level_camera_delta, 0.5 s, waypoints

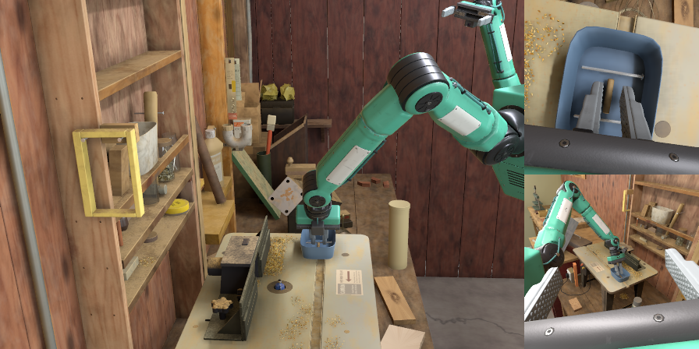R 628 156 1904, -64 9 -76, -76 -22 61, 110. L 122 678 1422, 5 88 48, 99 1 -13, 19. Camera 1069, -1 32 95, 100 5 0

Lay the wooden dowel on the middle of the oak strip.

R500500500 L500511500501500500500
